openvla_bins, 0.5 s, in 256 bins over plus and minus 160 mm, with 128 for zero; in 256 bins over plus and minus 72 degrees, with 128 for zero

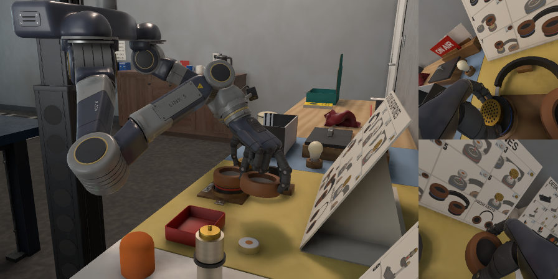R 114 86 758, -1 97 26, 78 17 -60, 83, tips 15 -2 126, 24 98 127, 6 95 126, -11 43 56, -22 42 51. L 112 60 1035, 0 97 25, -99 4 -16, 51, tips 17 -13 124, 24 -79 126, 5 -79 126, -10 -42 56, -22 -42 51. Base. Camera 373, 1 -97 -26

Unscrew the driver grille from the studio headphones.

128 128 128 128 128 128 181 128 128 128 128 128 128 128 128 128 128 128 128 128 128 128 128 129 128 128 206 149 159 127 129 128 127 126 128 129 126 128 128 130 134 128 129 133 128 128 128
